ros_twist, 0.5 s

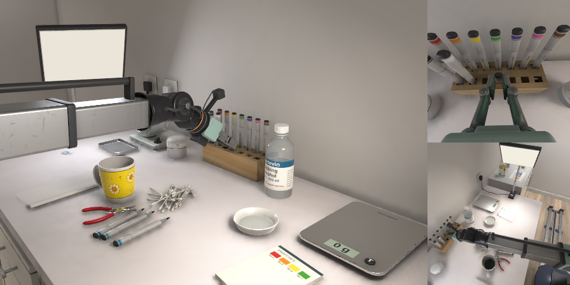R 971 129 85, 82 4 -58, 3 -100 -2, 14. Camera 280 -613 422, 62 72 -32, 76 -65 -1

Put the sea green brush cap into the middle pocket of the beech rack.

twist: {linear: {x: 0.000, y: 0.000, z: -0.011}, angular: {x: 0.00, y: 0.00, z: 0.00}}
gripper: {position: 0.029}
